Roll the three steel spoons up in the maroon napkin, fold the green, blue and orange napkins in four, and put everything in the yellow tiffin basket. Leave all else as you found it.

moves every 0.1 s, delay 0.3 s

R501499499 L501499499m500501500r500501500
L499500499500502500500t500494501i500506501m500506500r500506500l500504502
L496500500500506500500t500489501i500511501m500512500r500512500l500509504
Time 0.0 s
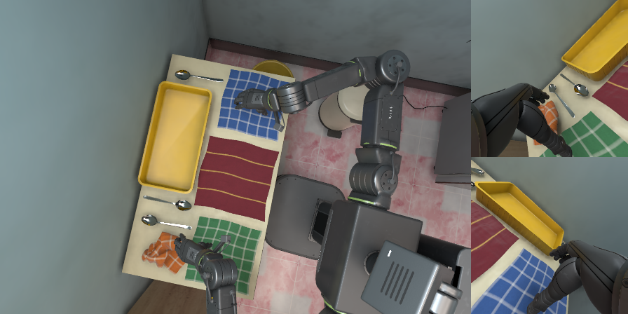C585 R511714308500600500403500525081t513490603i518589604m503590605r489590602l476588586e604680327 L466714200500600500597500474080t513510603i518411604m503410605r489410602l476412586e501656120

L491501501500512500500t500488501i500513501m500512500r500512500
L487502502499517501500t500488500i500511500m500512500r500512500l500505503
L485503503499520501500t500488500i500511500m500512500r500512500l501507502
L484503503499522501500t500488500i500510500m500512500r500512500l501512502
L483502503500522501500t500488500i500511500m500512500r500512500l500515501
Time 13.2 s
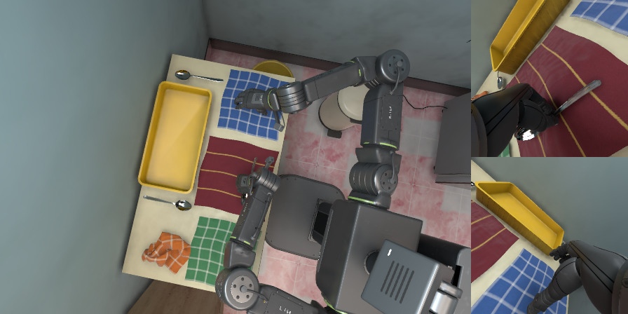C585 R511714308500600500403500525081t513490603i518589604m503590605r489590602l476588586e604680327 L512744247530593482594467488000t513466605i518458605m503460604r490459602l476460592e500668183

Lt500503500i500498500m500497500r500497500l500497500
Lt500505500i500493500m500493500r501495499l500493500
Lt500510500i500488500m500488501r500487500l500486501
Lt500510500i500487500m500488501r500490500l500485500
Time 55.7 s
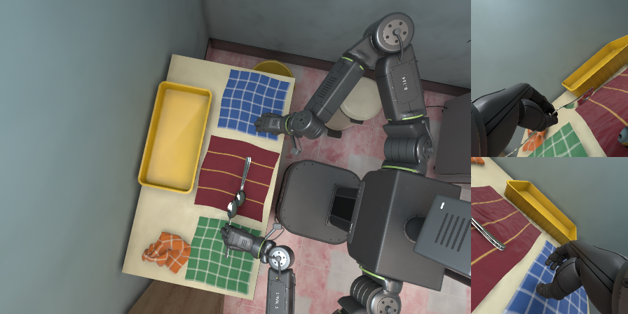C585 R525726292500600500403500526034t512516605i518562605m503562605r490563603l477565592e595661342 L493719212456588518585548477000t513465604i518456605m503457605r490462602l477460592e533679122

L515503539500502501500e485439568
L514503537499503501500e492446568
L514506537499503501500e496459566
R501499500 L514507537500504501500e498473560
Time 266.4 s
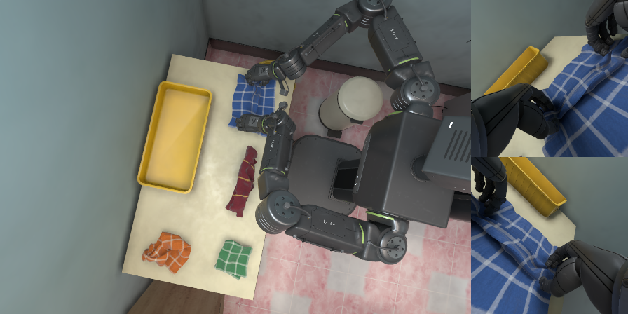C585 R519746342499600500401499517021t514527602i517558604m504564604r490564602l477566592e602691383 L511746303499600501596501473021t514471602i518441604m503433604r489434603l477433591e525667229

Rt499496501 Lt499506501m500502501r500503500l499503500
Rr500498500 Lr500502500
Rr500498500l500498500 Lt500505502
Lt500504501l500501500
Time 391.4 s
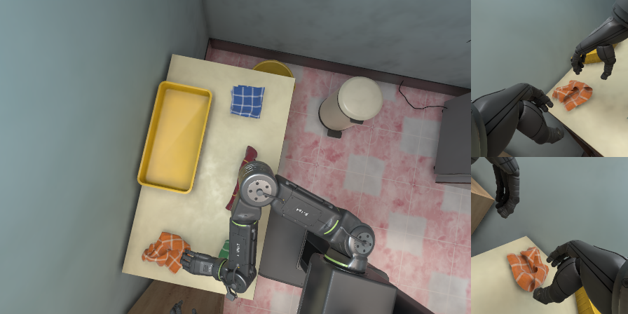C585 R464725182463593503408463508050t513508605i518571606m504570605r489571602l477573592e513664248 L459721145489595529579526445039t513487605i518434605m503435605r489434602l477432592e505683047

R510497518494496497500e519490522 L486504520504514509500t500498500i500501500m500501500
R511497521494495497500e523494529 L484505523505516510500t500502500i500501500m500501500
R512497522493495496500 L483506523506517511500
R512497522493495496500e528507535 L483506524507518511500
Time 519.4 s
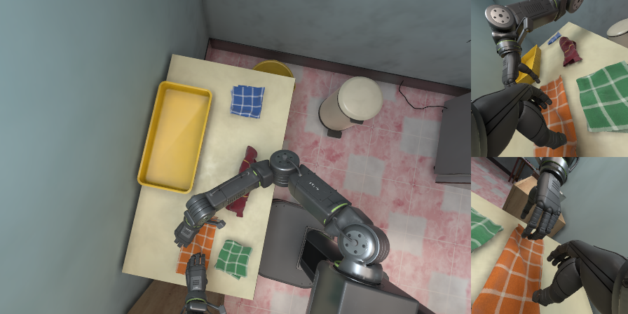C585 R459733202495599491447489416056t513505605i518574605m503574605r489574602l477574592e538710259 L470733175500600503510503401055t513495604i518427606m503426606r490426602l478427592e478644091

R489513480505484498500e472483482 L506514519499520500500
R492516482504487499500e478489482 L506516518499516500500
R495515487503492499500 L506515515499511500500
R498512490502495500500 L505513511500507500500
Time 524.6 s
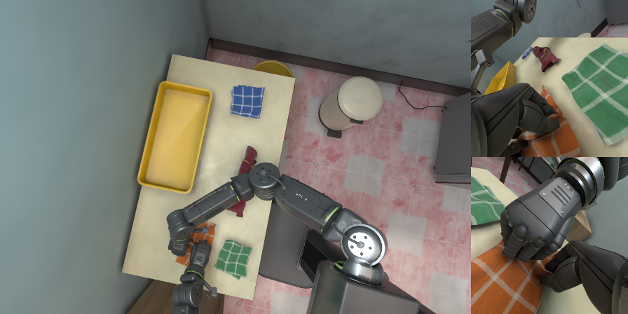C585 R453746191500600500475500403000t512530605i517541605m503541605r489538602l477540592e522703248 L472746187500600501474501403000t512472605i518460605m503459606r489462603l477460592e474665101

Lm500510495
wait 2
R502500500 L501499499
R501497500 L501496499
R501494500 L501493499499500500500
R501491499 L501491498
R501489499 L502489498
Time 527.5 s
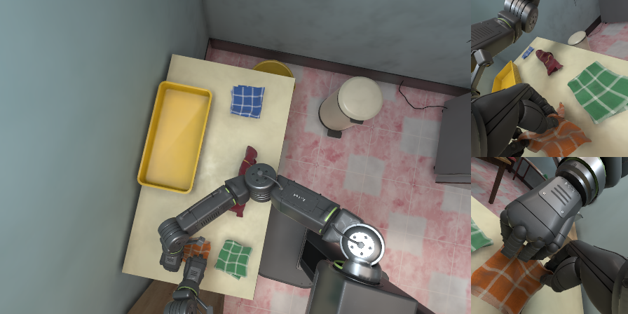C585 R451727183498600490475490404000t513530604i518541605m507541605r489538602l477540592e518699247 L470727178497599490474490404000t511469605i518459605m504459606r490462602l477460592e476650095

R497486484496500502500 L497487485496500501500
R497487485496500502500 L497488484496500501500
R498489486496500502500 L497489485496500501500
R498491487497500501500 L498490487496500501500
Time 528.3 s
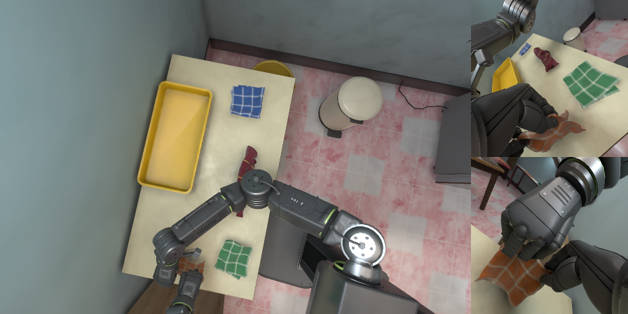C585 R448719174495598482475481405000t513530604i518542605m507541605r489538602l477540592e515697242 L467718169495598482474481405000t511469605i518459605m504459606r490462602l477460592e479644088

hold
hold
hold
L501500500
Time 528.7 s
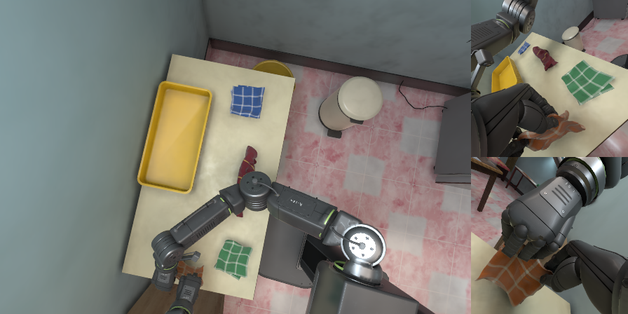C585 R448717172495598480475479405000t513530604i518542605m507541605r489538602l477540592e514697241 L467717166495598480474479406000t511469605i518459605m504459606r490462602l477460592e480643087

hold
hold
hold
hold
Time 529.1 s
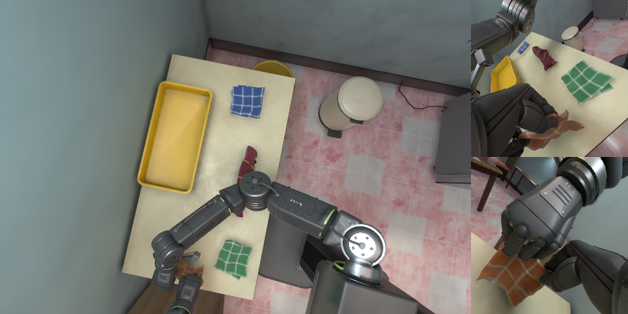C585 R448717172495598480475479405000t513530604i518542605m507541605r489538602l477540592e514697241 L467717166495598479474479406000t511469605i518459605m504459606r490462602l477460592e480643087

R501499500 L501499500501500501500
Le500498502
hold
hold
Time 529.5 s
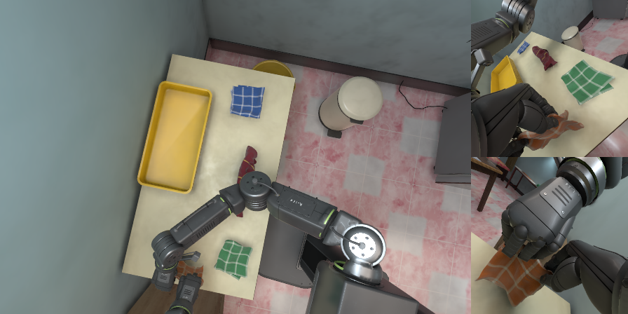C585 R448717172495598480475479405000t513530604i518542605m507541605r489538602l477540592e514697241 L467717166495598479474479406000t511469605i518459605m504459606r490462602l477460592e479643087

R502503502499500500500 L502503502499500500500
R502506504 L502506504
R503511506498500500500 L503511506498500500500
R503514508497500501500 L503514508497500501500
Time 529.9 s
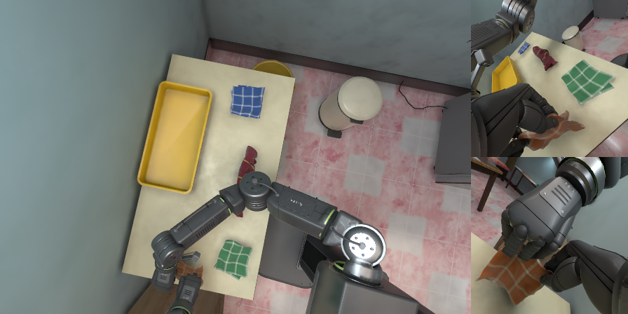C585 R448717172495598480475479405000t513530604i518542605m507541605r489538602l477540592e514697241 L467717166494598480475479406000t511469605i518459605m504459606r490462602l477460592e480642087

R504516510497500501500 L504516510497500501500
R504516512496500501500 L505516512496500502500
R504515514496500501500 L505516514496500502500
R505515515495500502500 L505515515495500502500
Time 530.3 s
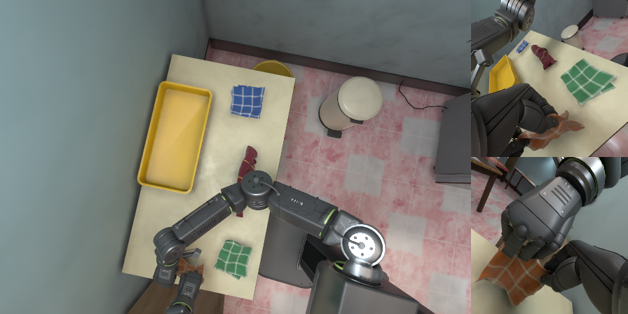C585 R448720173495597478475478406000t513530604i518542605m507541605r489538602l477540592e516699242 L467720168494597478475477406000t511469605i518459605m504459606r490462602l477460592e479643090

R505514515495500502500 L505514515495500501500
R506514516495500502500 L505513515495499501500e497499529
R505512516495500501500e512508509 L506513515495500502500e497500530
R506512516495500501500e512508509 L506512516495500502500
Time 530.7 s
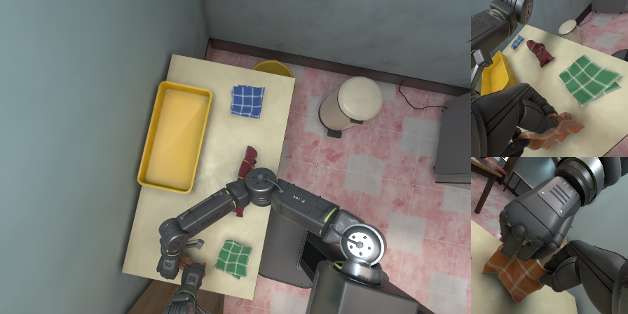C585 R449725176494596474475474407000t513530604i518542605m507541605r489538602l477540592e520703244 L468725171493596474475473407000t511469605i518459605m504459606r490462602l477460592e477644097

R505512516495500501500e511507508 L506512516495500502500
R506513516495500501500 L505512516495500502500
R505512516495500501500 L505512516495500502500
R505512516495500501500 L506512516495500501500
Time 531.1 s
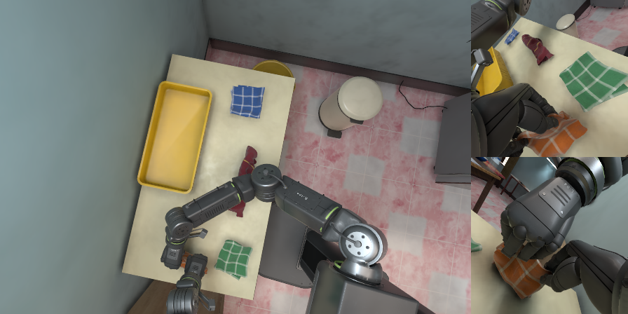C585 R450730182492594468476467409000t513531604i518542605m507541605r489538602l477540592e524706247 L470730177491594468476467409000t511469605i518459605m504459606r490462602l477460592e476644107

R505512516495500502500 L506512516495500501500
R505512516495500502500 L506512516496500501500e499516522
R506512516495500502500 L506512516496500502500e498521518
R506512516496500501500 L505512516496500502500e498525517
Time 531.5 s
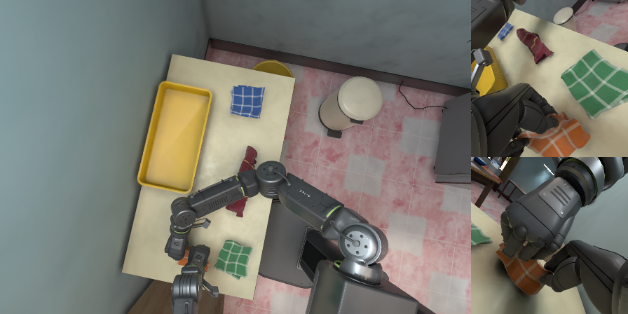C585 R452734187491592463476462411000t513531604i518542605m507541605r489538602l477540592e528709250 L471734182490592462476461411000t511469605i518459605m504459606r490462602l477460592e476645116

R505512516496500501500 L505512516496500502500e498528516
R505512516496500501500 L505512516496500501500e500526517
R505510515496500501500 L505511514496500501500e501523517
R505510513496500501500 L505509512496500501500e502519516
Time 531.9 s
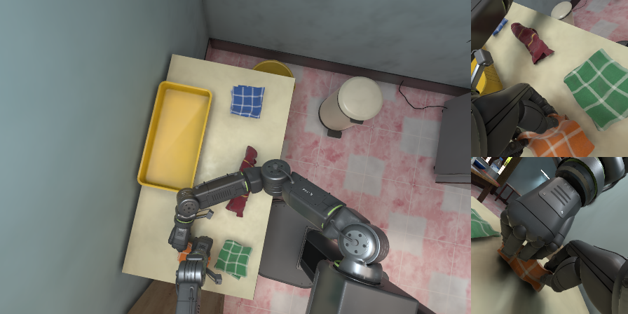C585 R453738192489590457477456413000t513531604i518542605m507541605r489538602l477540592e532712251 L472738187489590458477456413000t511469605i518459605m504459606r490462602l477460592e475651122

R504507510 L504506510e501518510
R503505507498500501500 L503505507498500501500e501515508
R502503503 L502503504e501510505
Le500507503
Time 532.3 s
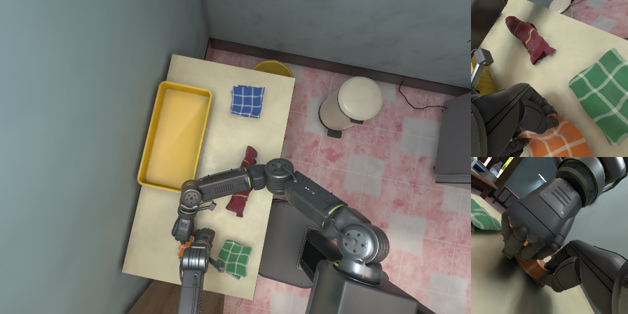C585 R455742197488588453478452415000t513531604i518542605m507541605r489538602l477540592e535714252 L474742192488587453477452416000t511469605i518459605m504459606r490462602l477460592e475658128

Re498500499 L501500500
hold
hold
hold
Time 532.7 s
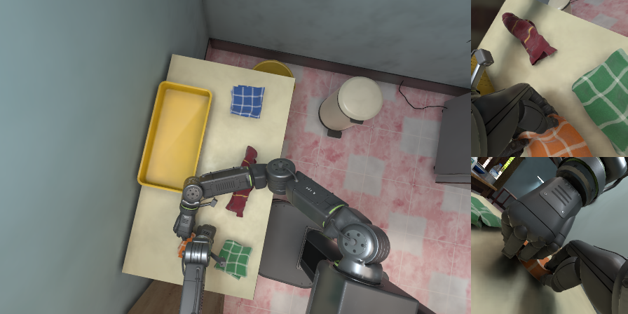C585 R455743199488587452478450416000t513531604i518542605m507541605r489538602l477540592e536714252 L474743194487586451477450417000t511469605i518459605m504459606r490462602l477460592e476662130

hold
R501499500t503526488i498486494m497494496r500502500l499502500 Lt505472487i498514493m500508495r500498500l499498500
Rt501512495i499499499m497503499r500507500l498508501 L501499499t503487494i500502498m500497498r500493500l498492501
R501498501t500495499i500512500m498514500r499519502l499517501 L501498500t501506499i500487500m500486499r499482500l498484501
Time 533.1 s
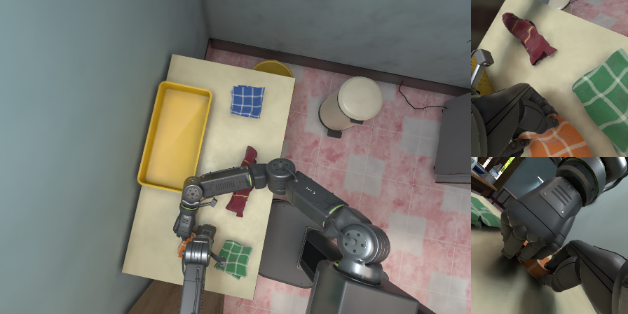C585 R455743199488587452478450416000t513531604i518542605m507541605r489538602l477540592e536714252 L474743194487587452478450416000t511469605i518459605m504459606r490462602l477460592e475663129

R501497501t501488500i500517500m500518501r499518500l500518500 Lt501513500i500484500m500482500r499482500l499481500
R501497501t501485501i500517499m500515501r501513500l501512499 L501497501t501517501i499483499m500485500r500487500l501486499
R501497501t500491501i500510499m500507500r501506499l501506499 L501497501t500510501i499491500m500493500r501493500l501494499
R501497501i500503500l501503500 L501497501i499497500l501498499
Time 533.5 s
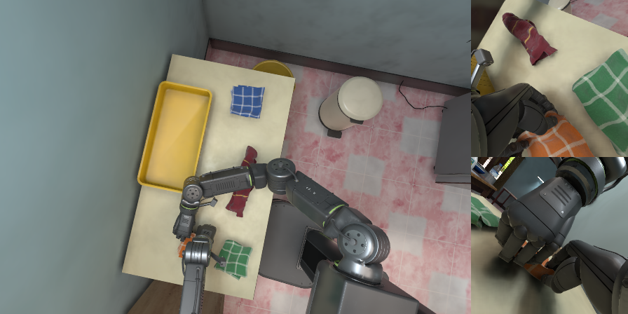C585 R455743200488587452478450416005t512530603i518547606m504549605r489551604l475551593e536714252 L474743194487586452478450416004t513468603i518452605m503450605r489450602l475449593e476663129

R501497501l501502500 L502497501
R502497501 L502497501t500499500i500501500
R502497501 L502497501t500499500e501497503
hold
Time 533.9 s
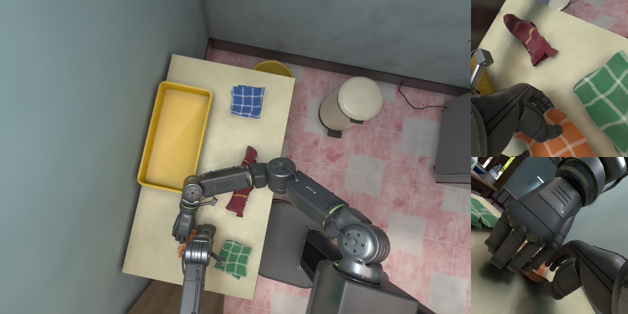C585 R455742200488587452478450416029t513518604i517560605m504560605r489560603l476561592e536714253 L474742195487586451478450416029t513482605i518440605m503440605r490440602l477439592e476662129

R501498500 L501498500
R501498500 L501498500
R501498500
hold
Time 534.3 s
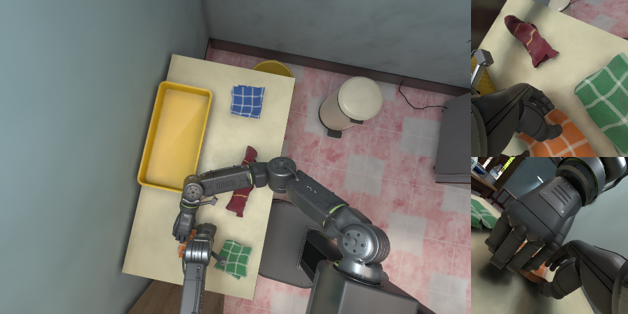C585 R456742201488587452478450416029t513518604i517560605m504560605r489560603l477561592e536714253 L475741196487586451478450416028t513481605i518440605m503440605r490440602l477439592e476661130

hold
hold
hold
hold
R500499498 L500499499
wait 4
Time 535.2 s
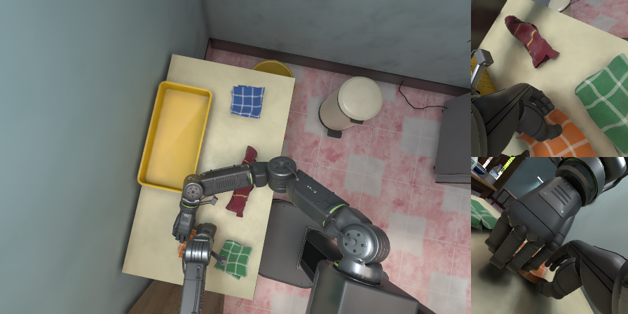C585 R456741201488587452478450416029t513518604i517560605m504560605r489560603l477561592e536714254 L475741196487586451478450416028t513481605i518440605m503440605r490440602l477439592e476661130

R502498502 L502498501
R503496505 L502496504
R504493509 L504493508
R504490511 L504491512
R504488513 L505489513
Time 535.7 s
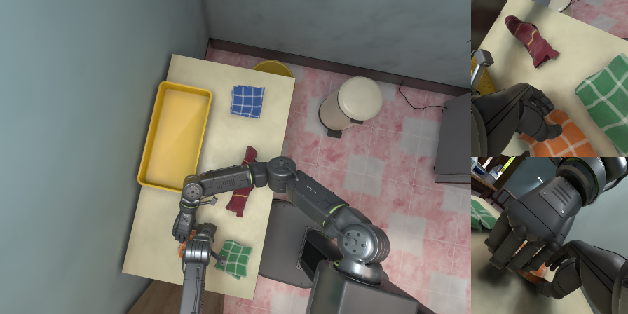C585 R455741201488587452478450416029t513518604i517560605m504560605r489560603l477561592e536714253 L475741196487586451478450416028t513481605i518440605m503440605r490440602l477439592e476661130

R504487513501500500500 L504488513501500500500
R504486511502500499500 L504486511503500500500
R504485508504500499500 L503484509504500499500
R503483506506500498500 L503483506506500499500
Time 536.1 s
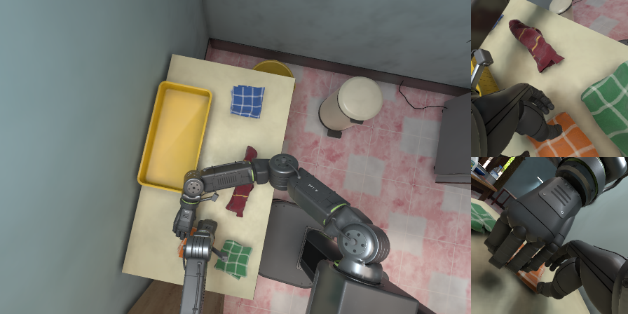C585 R456738205487587452478450416029t513518604i517560605m504560605r489560603l477561592e538713256 L476738200487586451478450416028t513481605i518440605m503440605r490440602l477439592e477660133

R503483505507500498500 L502482505507500498500
R502483503507500498500 L502484503507500498500
R502485503507500498500 L501485502507500498500e498493492
R501487501e495487506 L501488501506500498500e499495492
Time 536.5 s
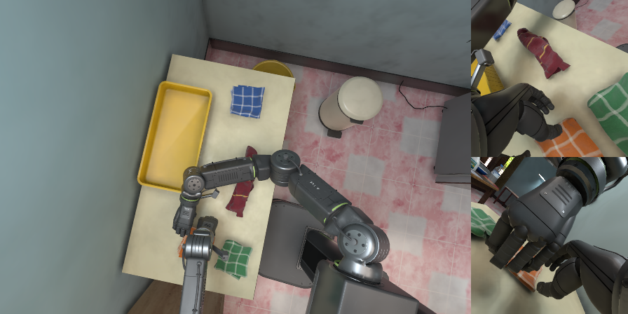C585 R457734208489589456477454414029t513518604i517560605m504560605r489560603l477561592e538710259 L476733203488589455477454414028t513481605i518440605m503440605r490440602l477439592e477659134

R501490501504500499500e495488506 L502491501
Re496490505 L501494500503500499500
hold
hold
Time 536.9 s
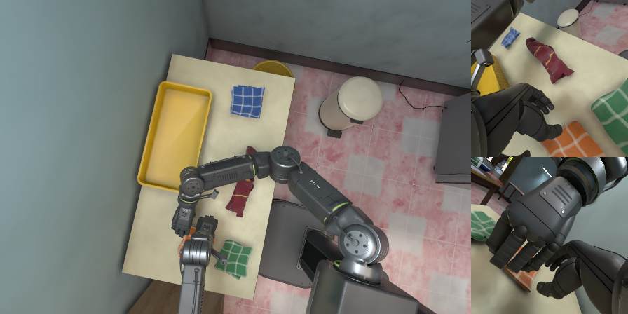C585 R458729210490592462476461411029t513518604i517560605m504560605r489560603l477561592e537707261 L477729205490592462476461411028t513481605i518440605m503440605r490440602l477439592e476657131

hold
hold
B500498500
B500491500
B499481500
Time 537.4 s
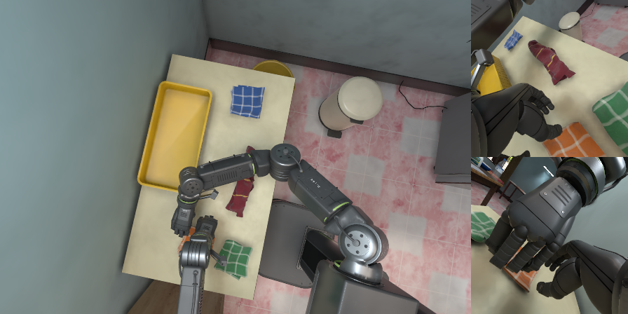C585 R458728210491593463476462410029t513518604i517560605m504560605r489560603l477561592e537704263 L477728205490593464476463410028t513481605i518440605m503440605r490440602l477439592e476656130

R502500501500500500500 B498470500
B498460500
B498451500
R501499502 B497445500
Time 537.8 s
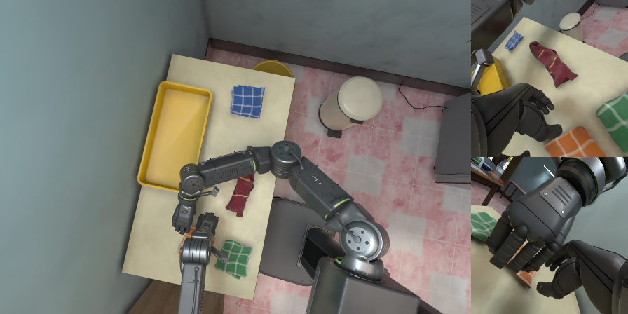C585 R459728214491593464476463410029t513518604i517560605m504560605r489560603l477561592e538704266 L478728209491593464476463410028t513481605i518440605m503440605r490440602l477439592e477656133

B496440500
B496436499
B497433499
B497433500
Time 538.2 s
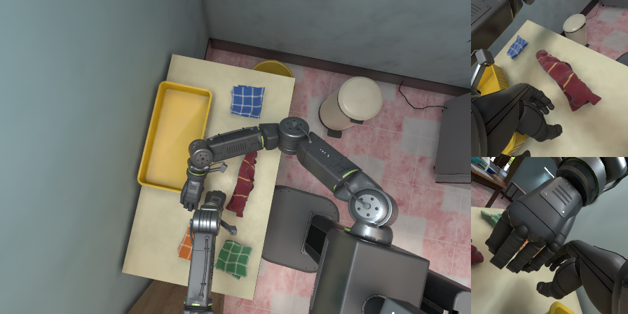C585 R466728234491593464476463410029t513518604i517560605m504560605r489560603l477561592e544704284 L485728229490593464476463410028t513481605i518440605m503440605r490440602l477439592e483656151

B497435500
B497439500
R501499497 B497444500
B497450500
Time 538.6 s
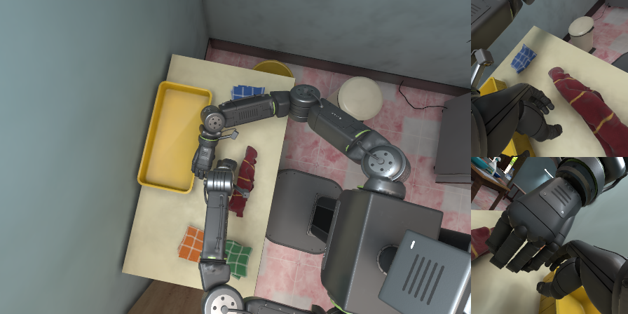C585 R474728261491593463476462411029t513518604i517560605m504560605r489560603l477561592e552704310 L493728256490593464476462411028t513481605i518440605m503440605r490440602l477439592e491656177

B498458500
B499467500
B499477500
B499487500
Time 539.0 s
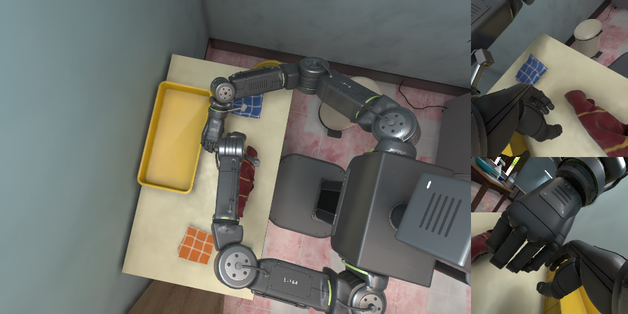C585 R482728282491593464476462411029t513518604i517560605m504560605r489560603l477561592e560704333 L501728277490593464476462411028t513481605i518440605m503440605r490440602l477439592e499656199

hold
hold
hold
hold
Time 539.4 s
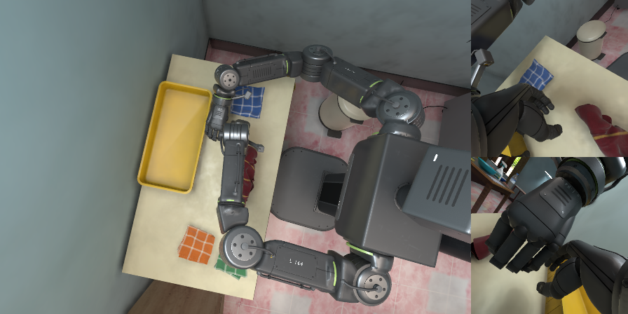C585 R484728290491593463476462411029t513518604i517560605m504560605r489560603l477561592e563704343 L503728285490593464476462411028t513481605i518440605m503440605r490440602l477439592e502656209

hold
hold
hold
hold
